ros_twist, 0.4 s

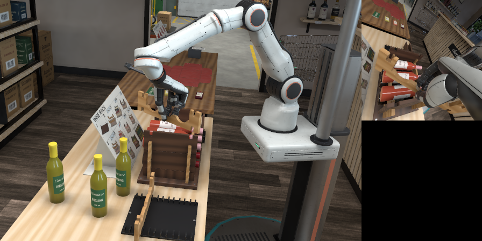R 551 20 296, -2 -1 -100, -78 -62 2, 5, tips 20 53 176, 34 79 178, 7 80 178, -14 61 79, -31 59 73. Base. Camera 796 1380 897, -20 -89 -41, -98 19 6

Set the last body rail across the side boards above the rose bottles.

twist: {linear: {x: 0.020, y: -0.134, z: 0.000}, angular: {x: -0.01, y: -0.02, z: -1.06}}
gripper: {position: 0.000}
thumb: {thumb_x: 0.000, thumb_y: 0.000, thumb_z: 0.000}
index: {index_x: 0.000, index_y: 0.000, index_z: 0.000}
middle: {middle_x: 0.000, middle_y: 0.000, middle_z: 0.000}
ring: {ring_x: 0.000, ring_y: 0.000, ring_z: 0.000}
little: {little_x: 0.000, little_y: 0.000, little_z: 0.000}
cmd_vel: {linear: {x: 0.000, y: 0.000}, angular: {z: 0.000}}
